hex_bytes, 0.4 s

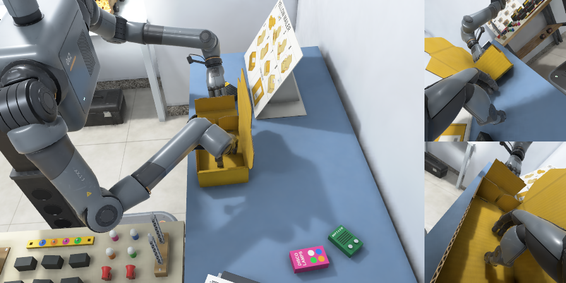R -35 914 787, 1 100 0, 22 -1 98, 50, tips 17 13 123, 26 79 124, 6 80 124, -16 80 121. L -53 895 1049, 11 97 -21, -7 22 97, 50, tips 16 -13 123, 27 -80 125, 6 -80 125, -16 -80 121. Base. Camera 932, -6 72 69, 100 8 0

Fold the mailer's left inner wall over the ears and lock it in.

80080080080080080083C80B80680E7FF80D80F80080080080080080080367081A9C77CE7C467C80C8258008037D88008007C87FC8007D5800800800800
